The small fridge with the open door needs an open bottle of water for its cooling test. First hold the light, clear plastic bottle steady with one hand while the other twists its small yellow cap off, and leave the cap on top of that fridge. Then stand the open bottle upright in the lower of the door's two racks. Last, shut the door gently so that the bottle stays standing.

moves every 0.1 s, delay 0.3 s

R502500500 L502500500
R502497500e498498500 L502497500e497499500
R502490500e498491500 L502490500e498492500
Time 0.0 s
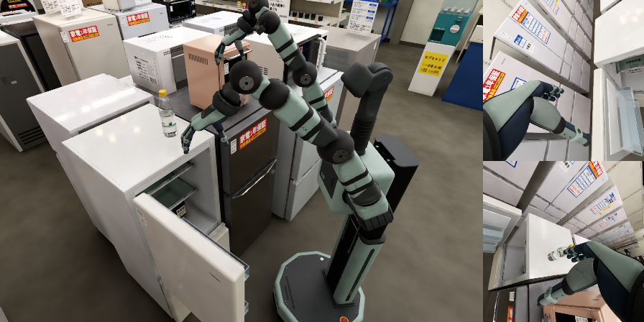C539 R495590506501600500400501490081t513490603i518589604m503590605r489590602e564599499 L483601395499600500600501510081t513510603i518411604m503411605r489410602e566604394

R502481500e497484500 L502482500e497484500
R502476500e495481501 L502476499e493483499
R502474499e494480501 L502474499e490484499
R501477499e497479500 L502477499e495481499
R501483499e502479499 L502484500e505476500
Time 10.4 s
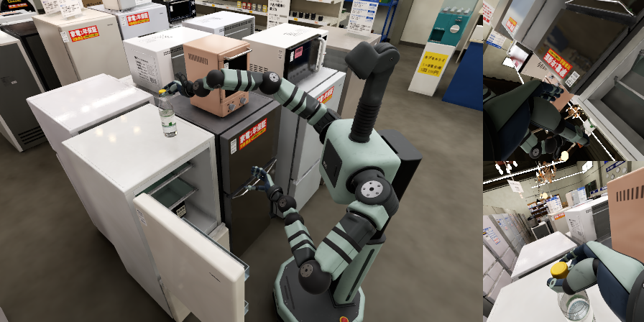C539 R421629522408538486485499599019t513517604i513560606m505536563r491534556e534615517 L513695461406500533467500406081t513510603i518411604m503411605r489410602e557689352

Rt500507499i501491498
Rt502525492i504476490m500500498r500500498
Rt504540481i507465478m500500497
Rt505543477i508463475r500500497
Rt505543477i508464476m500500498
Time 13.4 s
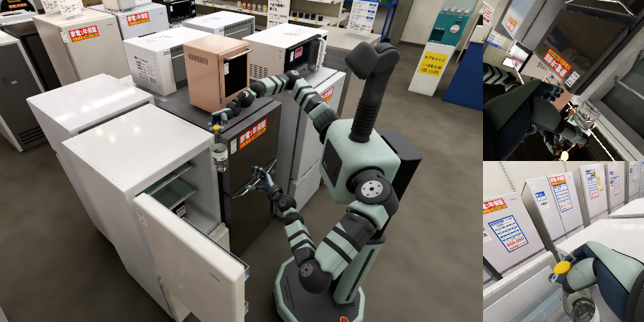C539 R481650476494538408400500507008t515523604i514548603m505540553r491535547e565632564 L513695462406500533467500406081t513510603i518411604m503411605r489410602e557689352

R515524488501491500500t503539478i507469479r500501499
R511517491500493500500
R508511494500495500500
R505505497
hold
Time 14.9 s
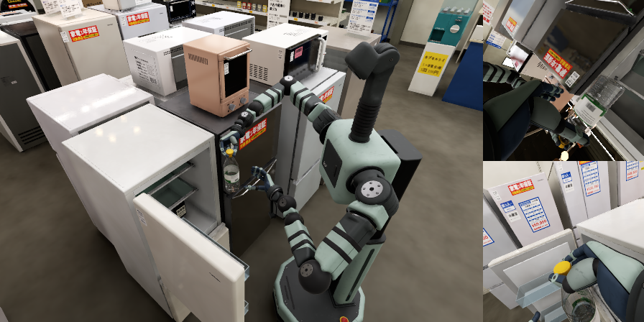C539 R493669467517538409402500481008t515523603i514548603m505540553r491536547e561639564 L513695462406500533467500406081t513510603i518411604m503411605r489410602e557689352

hold
L501499500
Rt502539478i507469480 L498499501t500498501i500501501m500501500r500502500
L494499502t500491503i500505502m500503501
L488499504t500498500i500501500m500501500
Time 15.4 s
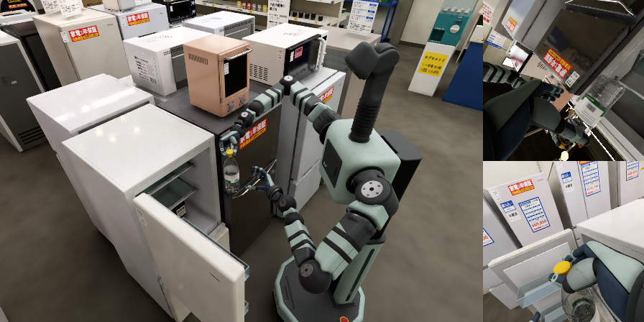C539 R493669467517538409402500481008t515523603i514548603m505540553r491536547e561639563 L513695462406500533467500406081t513510603i518411604m503411605r489410602e557689352

L483499507t500501500i500499500m500501500
L477499509
L474499510
L472499511
L472498511
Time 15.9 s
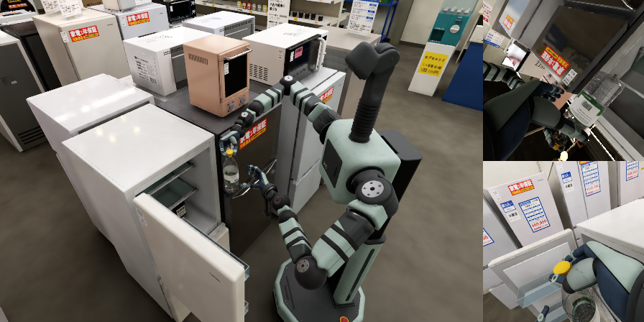C539 R493669467517538409402500482008t515523604i514548604m505540553r491536547e561639563 L506695464406500533467500406081t513508604i518413605m503412605r490412602e554687354

L475498509
L480499507
L486499505
L492499503
L496499501
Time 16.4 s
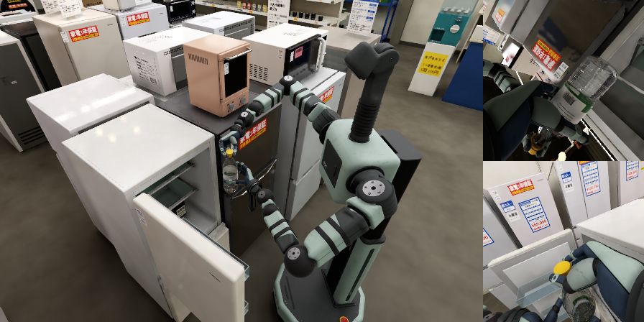C539 R493669467517538409402500482008t514523603i514548604m505540553r491536547e561639563 L492695470406500533467500406081t513509604i518412605m503412605r490412602e548684362

Li500501500
hold
hold
hold
Li500501501
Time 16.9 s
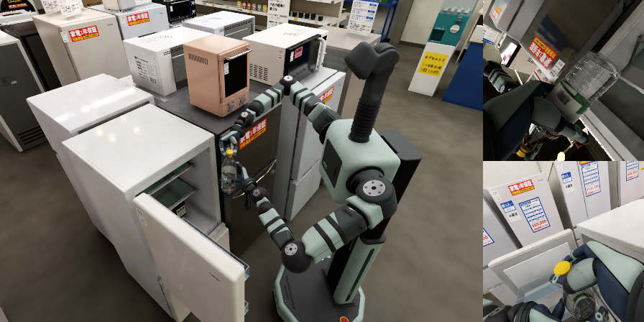C539 R493669467517538409402500481008t513523603i514548604m505540553r491536547e561639563 L488695472406500533467500406081t513508604i518413605m503412605r490412602e546683365

L502499498i500500501
hold
hold
hold
hold
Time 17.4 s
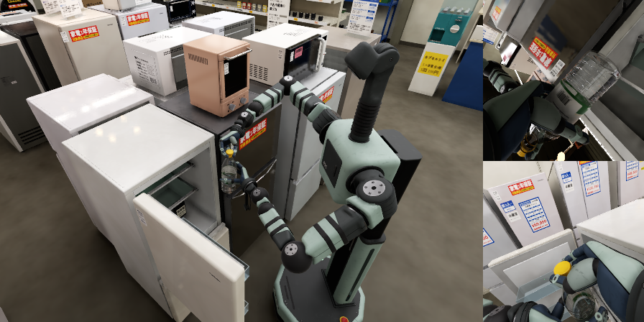C539 R493669467517538409402500481008t513523603i514548604m505540553r491536547e561639563 L488695471406500533467500406081t513509604i518412605m503412605r490412602e546683365

Rt505540477i506469481 Lt500494501m500503500r500503500
Lt500493501m500504500r500505500
Lm500505500r500505500
Lt500496500m500505500r500505500
R501499500501500500500 Lt500497500m500505500r500505500
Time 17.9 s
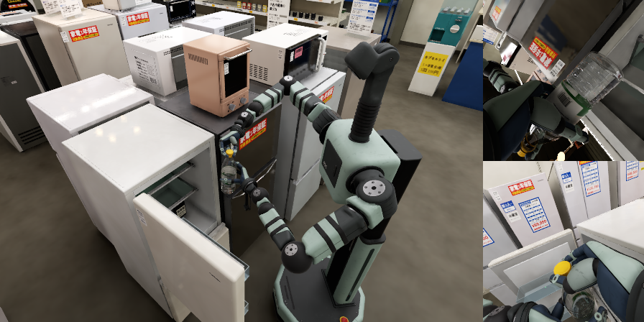C539 R493669467517538409402500481008t513523603i514548604m505540553r491536547e561639563 L488695471406500533467500406079t513506605i518414605m503414605r490414602e546683364

Lt500497500m500505500r500505500
Lt500497500m500505500r500505500
R502498499 Lt500497500m500505500r500505500
Lt500497500m500505500r500505500
Lt500497500m500505500r500505500
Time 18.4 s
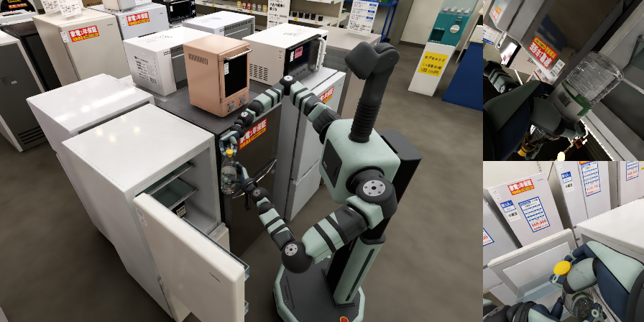C539 R493669467517538409402500481008t513523603i514548604m505540553r491536547e561639563 L488695471406500533467500406069t513499605i518414605m503422605r490422602e546683364

Lt500497500m500505500r500505500
L501499499t500497500m500505500r500499500
Lt500497500m500500499r500499500
Lt500494500i500502501m500502500
Lt500486499i500507502m500505499r500501500
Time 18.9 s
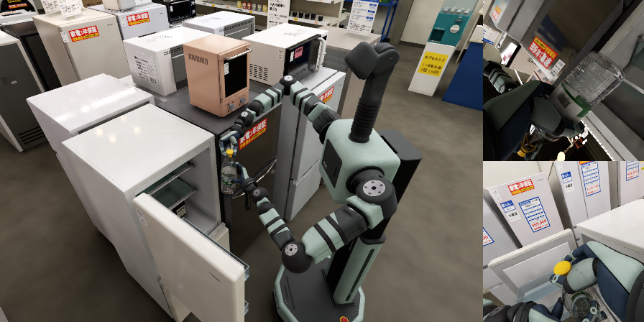C539 R493669467517538409402500481008t513523603i514548604m505540553r491536547e561639563 L488695471406500533467500406061t513495605i518414605m504428606r490427602e546683364

Lt501480498i499511502m500508499r500502500
Lm500509499r500503500
Rt506540476 Lt500481497i500510501m500511498r500504500
R501499499500498500500 Lt500481497m500512498r500505500
R501499499500496500500 Lt500481497i500506500
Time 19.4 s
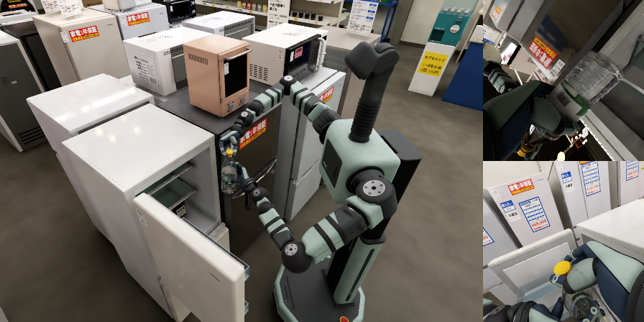C539 R493669467517538409402500481008t513523603i514548604m505540553r491536547e561639563 L488695471406500533467500406054t513491605i517420607m503428605r490426602e546683364

R501499499501491500500 Li500504500
R502499499501486500500
R502499499500481500500
R501499499500477500500
R501499499501474500500 Li500505501r500505500
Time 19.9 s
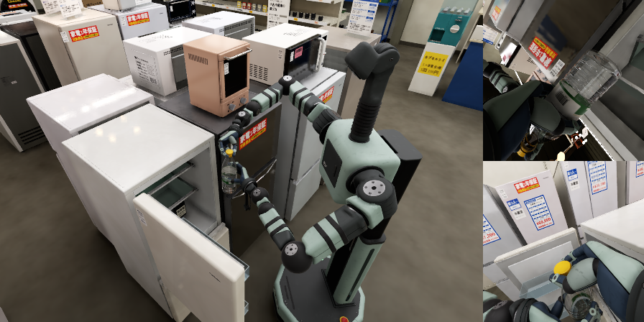C539 R493669467525538411404500473008t514524603i514548604m505540553r491536547e560638563 L488695471406500533467500406050t513489604i517423606m503429605r489428602e546683364

R501498498501473500500
R502498498500473500500
R502498498500473500500
R502498498501473500500
R502498498501473500500
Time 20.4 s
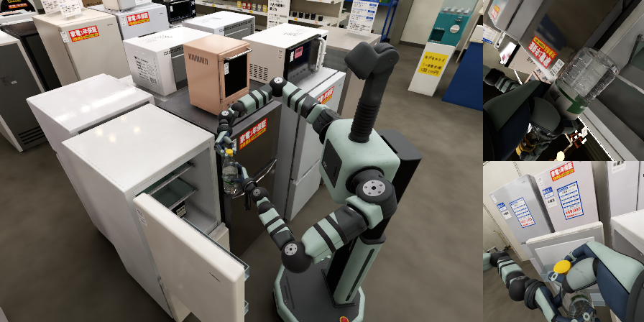C539 R494669467560538429424500435006t517524603i514547604m505538550r491536547e549636554 L488695471405500532468500405047t513486604i517422606m503432605r489430602e546683365

R503498499501474500500 Lt501485498i501507501m500507499r500502499
R503498499501477499500
R503498499501482500500
R502498499501488500500
R502498500501493500500 L502499499
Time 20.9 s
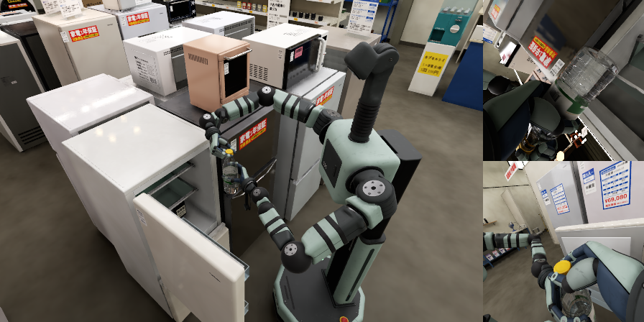C539 R495669468585538463460500408006t517524603i515547604m505538550r491536547e534640539 L488695471405500533467500405046t513486604i517422606m503432605r489430602e546683365

R502498500
R502498500500499500500
hold
hold
R502499499t499522491i502484492m500500501
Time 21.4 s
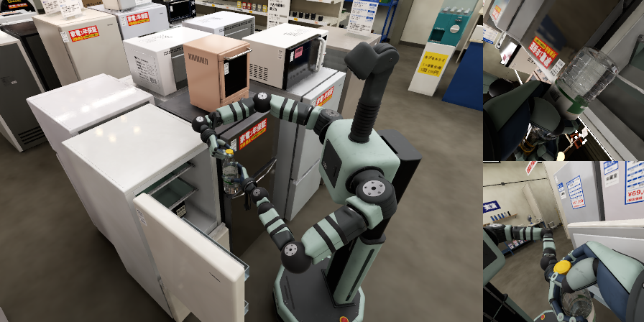C539 R495669468590538477475500403006t517524603i515547604m505539550r491536547e529643530 L488695471406500533467500406046t513486604i517422606m503432605r489430602e546683365

Rt501500500i500499500
Rt500499500i499500500
Ri499501500
Rt500501499
Rt500501500i500501500
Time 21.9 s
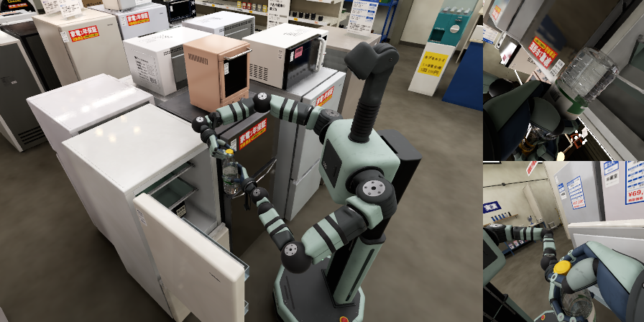C539 R495669468590537477475500403009t517522603i515548604m505539551r491536547e529643530 L488695471406500533467500406046t512486604i517423606m503433605r489430602e546683364

Rt500497500i500506500m500499502r500499501
Rt497493501i498512500m500499504r500499504
Rt496489501i498518500m501499507r500499505
Rt496489501i498517500
Rt498494500i500509500m500500505r500499504
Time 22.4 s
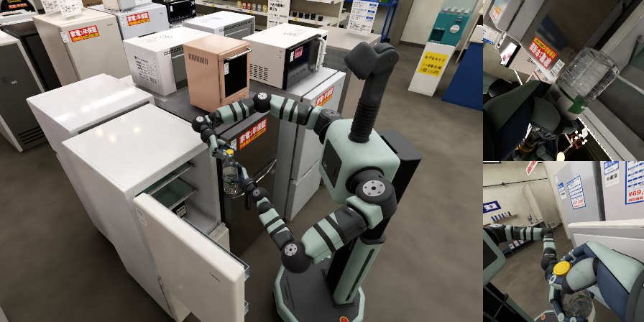C539 R495669468590537477475500403014t517519603i514553605m505538552r491536547e529643530 L488695471406500533467500406046t513487604i518423606m503433605r489430602e546683364

Ri500502500m500499504r500499504
Rm500499504
Li500505501
hold
hold
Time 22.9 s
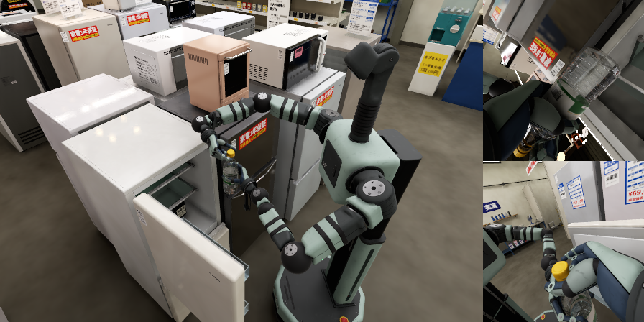C539 R495669468590538477475500403032t513509604i513570605m505537561r491534554e529643530 L488695471406500533467500406046t513487604i518423606m503433605r489430602e546683364

R501499500500501501500
R500498500501503503500
R499495501503506506500
R499493502504509509500
R499492503506514512500
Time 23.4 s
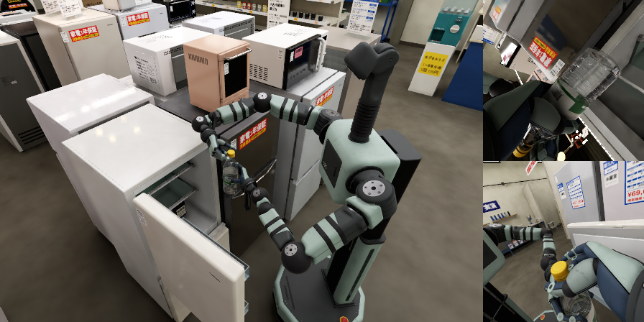C539 R495669469589538476474500403031t513509604i513570605m506536562r491534555e529643530 L488695471406500533467500406047t513487604i518422607m503433605r489430602e546683364

R499492503509518516500
R500491502512522518500
R502492500515524519500e536446510
R504494499517526519500
R505495499518527519500
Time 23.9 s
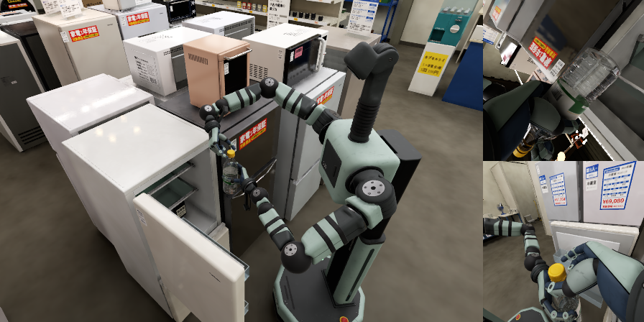C539 R493667470572559463452503412031t513509604i513570605m506536562r491534555e536629537 L488695471406500533467500406047t513487604i518422607m503433605r489430602e546683364

R504495499518528517500
R504496498518529514500
R503498498517530509500
R503498497516532506500
R502498497515533503500
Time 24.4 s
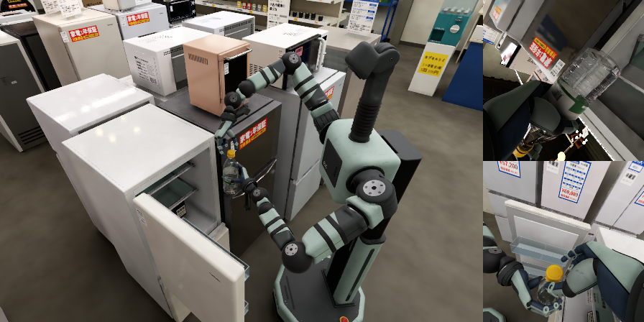C539 R493665470530587461416505446031t513509604i513570605m506536562r491534555e557603539 L488695471406500533467500406047t513487604i518422607m503433605r489430602e546683364

R502499496515534501500
R502500496514535500500 Lt500486498i499505500
R503500496514535500500
R503500497513533499500
R502500497511529499500
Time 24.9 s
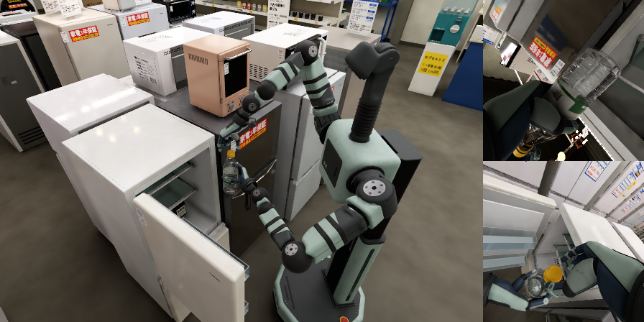C539 R493666470505598479400506503031t513509604i513570605m506536562r491534555e568587521 L488695471406500533467500406047t513487604i518422607m503433605r489430602e546683365

R501500498509522500500
R501500500506515500500
R502501501503509500500
R502500501501504500500
hold
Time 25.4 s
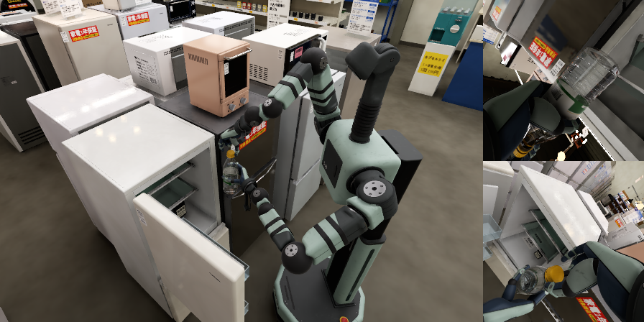C539 R493666469500600499414500552031t513509604i513570605m505536562r491534555e568584491 L488695471406500533467500406046t513486604i518423606m503433605r489430602e546683365

hold
hold
hold
hold
R501500502
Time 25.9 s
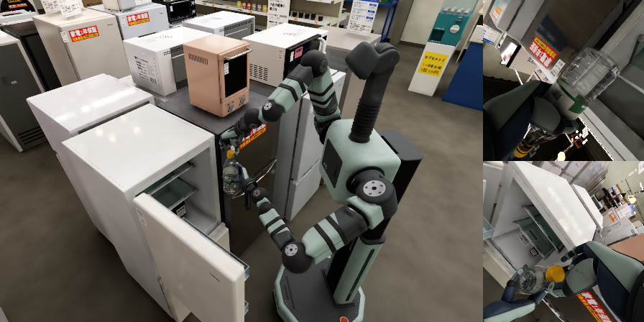C539 R493666469500600500417500556031t513509604i513570605m506536562r491534555e568585486 L488695471406500533467500406046t513486604i518423606m503433605r489430602e546683364

hold
hold
hold
R504499500t500504500i500496500
R506499499t500505500i500495500
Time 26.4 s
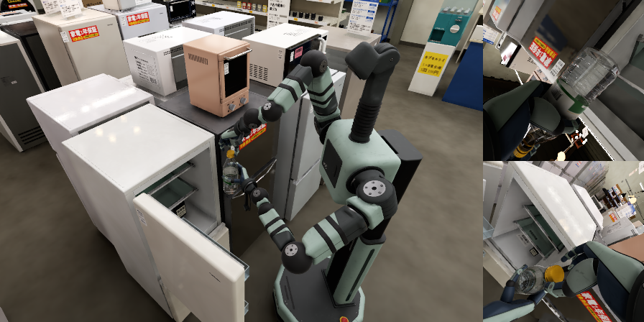C539 R493666470500600500417500556031t513509604i513570605m506536562r491534555e568585487 L488695471406500533467500406046t513486604i518423606m503433605r489430602e546683364

Rt500505500i500495500
R503499500t500505500i500495500 Lt499486499r501502500
Ri500495500
Rt499504500
Rt499503500i500496500
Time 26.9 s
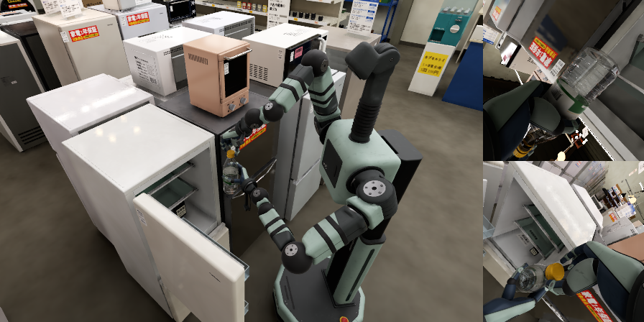C539 R494666469500600500417500556024t513513604i513565605m506536562r491534555e568585487 L488695471406500533467500406046t513486604i518423606m503433605r489430602e546683364

Rt500504500i500496500
Rt500504500i500496500
R502499500500499500500t500501500i500499500
R502499500500493500500t501506499i501494499m500500499
R502499500500484500500t501512497i502488497m500500497r500500498
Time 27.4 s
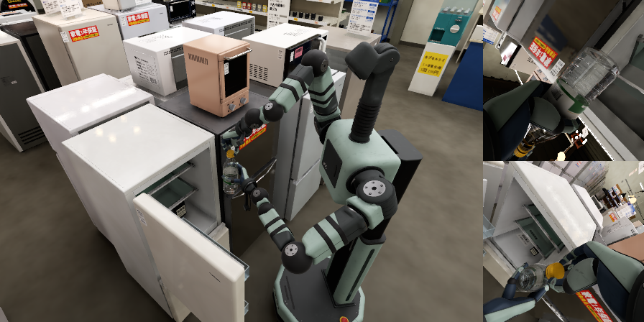C539 R494666470500600500417500556018t513518604i513559605m506536562r491534555e568585487 L488695471406500533467500406046t513486604i518423606m503432605r490430602e546683365

R501499502501470500500t501515496i502485496
R501499502500458500500m500500497r500500498
R502499502500451500500t500515497i502484496m500500497r500500498
R502499502500448500500r500500498e494508561
R501499501500446500500m500500497r500500498
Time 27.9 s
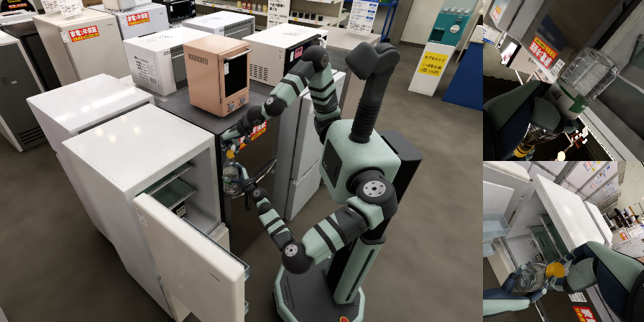C539 R494666469500600501404500528015t514520604i513558605m506536560r491534553e570583493 L488695471406500533467500406046t513486604i518423606m503432605r490430602e546683364

R500500500500446500500r500500498
R500499500500446501500
R501499500500445501500m500500498r500501498
R502499499501445500500
R502499499501446500500
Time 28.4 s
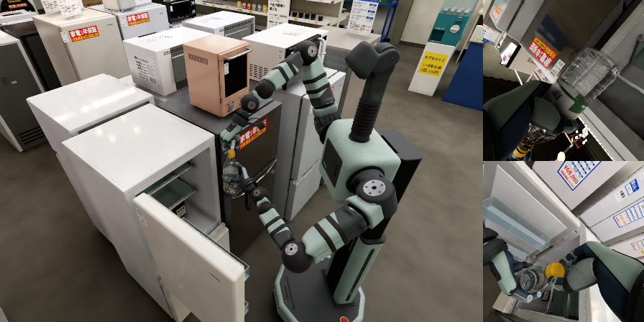C539 R494666470501600500420500439015t514519605i513558605m506536556r491534550e568587522 L488695471406500533467500406046t513486604i518423606m503432605r490430602e546683365

R501499499500446500500m500501498r500501498
R502499499500446500500
R502499499500446500500
R503499499500446500500
R503499500500446500500
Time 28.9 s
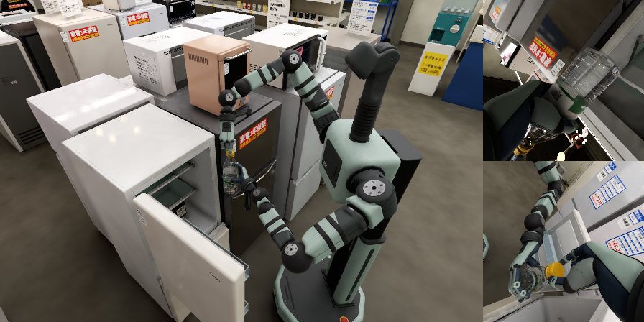C539 R494666470501600500506500400015t514520605i513558605m506537553r491536548e555597527 L488695471406500533467500406046t512486604i518423606m503432605r490430602e546683365

R503499500501446500500
R502499500501446500500 Lt500486498r499504500
R502499499501447500500
R503500500501447500500e488514462
R503500500501447500500e500499456
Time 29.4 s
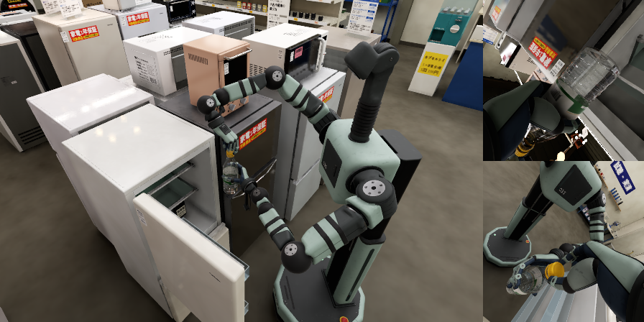C539 R494666470500600500586500449015t514520604i513558605m506537553r491536547e538608513 L488695471406500533467500406046t512486604i518423606m503432605r490430602e546683365

R503498499501448500500e509489453
R503498499500452500500e511490458
R503499500500463499500
R502499501500476499500 Lr500502500
R500498502500488500500
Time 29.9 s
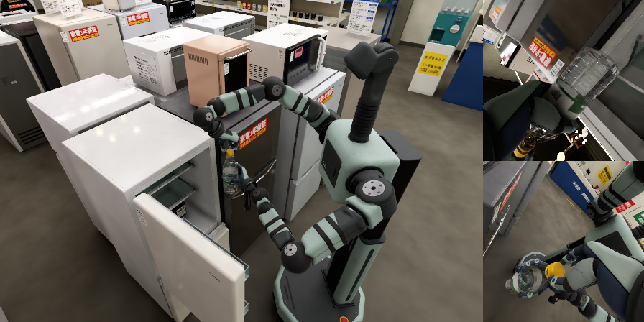C539 R494665469500600501592500539015t513520604i513558605m506537553r491536547e535610493 L488695471406500533467500406046t513486604i517423606m503432605r489430602e546683364

R501496502e502499495
R502496501
hold
hold
hold
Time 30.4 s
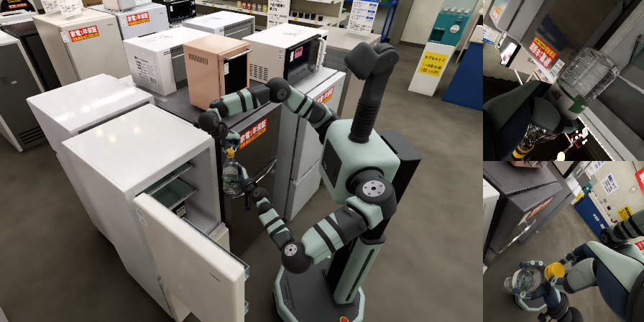C539 R494664470501600501576499565015t512520604i513558605m506537553r491536547e539608485 L488695471406500533467500406046t513486604i517423606m503432605r489430602e546683364

R501497501
R501493501e501499498
R500488502500502502500e503496496
R498486503501506504500e503496497
R492487506503513509500e501499500
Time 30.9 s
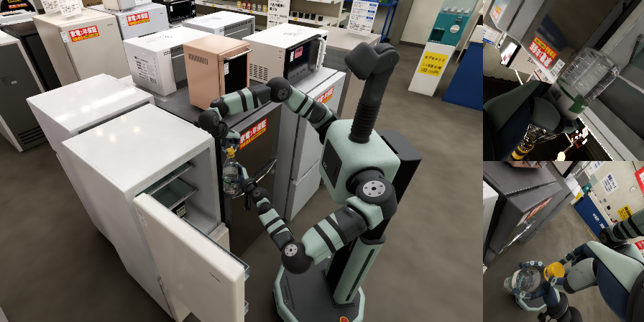C539 R494663470501600500576499565015t512520604i513558605m506537553r491536547e539607485 L488695471406500533467500406046t513486604i517423606m503432605r489430602e546683364

R486490510504521514500
R478495515506531520500
R473500519507538523500
R472504521507543525500
R472504522506545525500
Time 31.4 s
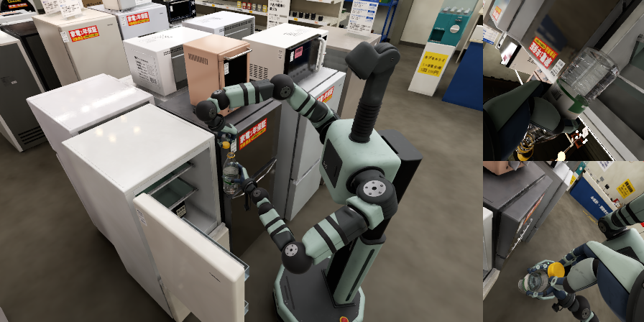C539 R488658473486599507588509546015t512520604i513558605m506537553r491536547e541604484 L488695471406500533467500406046t513486604i517423606m503432605r489430602e546683364

R474504522505546524500
R475504521503547523500
R476504521501548523500
R477504521500548522500
R478503521498548520500
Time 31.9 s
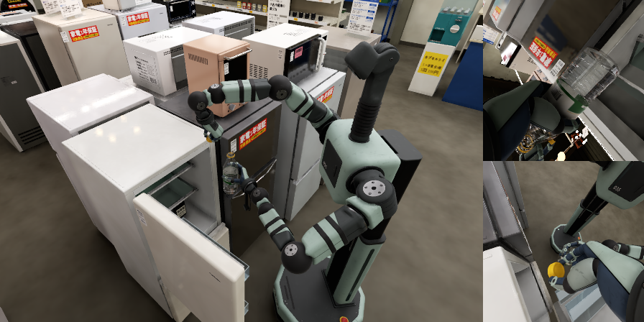C539 R472660485464584540585548476015t512520604i513558605m506537553r491536547e540606486 L488695471406500533467500406046t513486604i517423606m503432605r489430602e546683365

R478503520496548519500
R478503519494548519500
R478504518493548519500
R478503517491548518500e487519510
R478502516488547518500
